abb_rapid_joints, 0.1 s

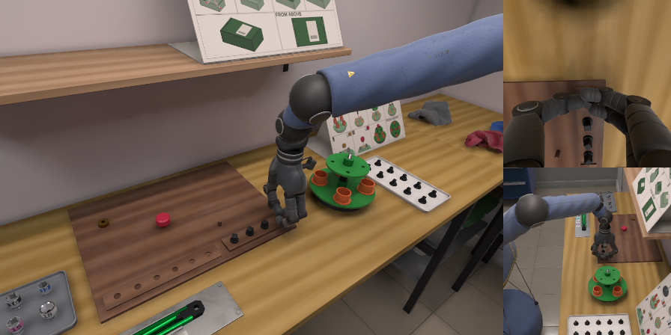R joints 135 19 -128 105 -59 35 -9, 734 -58 25, -1 0 -100, -100 -1 1, 0, tips 0 -14 159, 15 -1 156, -15 14 161. Torso joints 360. Base. Camera 262 327 574, 71 -43 -55, -48 -87 6
MoveAbsJ [134.5,18.7,-128.1,105.1,-58.5,35.4,-8.7], vmax, fine, tool0;
g_MoveTo 0.0;
Set_thumb [0.0,-14.0,159.1];
Set_index [15.2,-0.9,155.6];
Set_middle [-15.2,13.5,161.5];
Set_torso [360.2];
Set_base [0.0,0.0,0.0];

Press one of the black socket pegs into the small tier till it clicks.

MoveAbsJ [135.6,19.1,-128.0,104.9,-59.4,36.5,-9.5], vmax, fine, tool0;
Set_thumb [0.0,0.2,149.9];
Set_index [15.2,-3.0,154.4];
Set_middle [-15.2,-5.4,151.9];
Set_base [0.0,-0.1,0.0];
